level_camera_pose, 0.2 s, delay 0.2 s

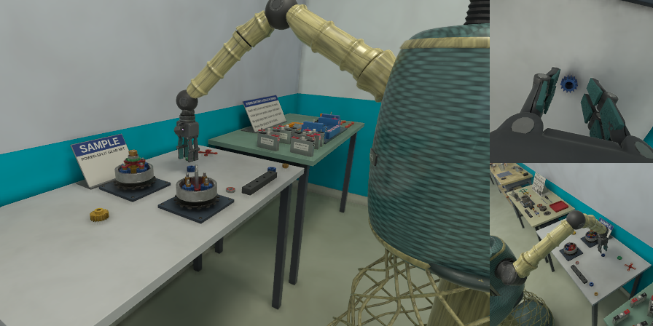R -226 409 1253, -1 100 0, -78 -1 62, 48. Base. Camera 483, 1 33 94, 100 -3 0
R443602563499600500422499562048 B500500500

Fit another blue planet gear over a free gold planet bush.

R443603563499600501422499563048
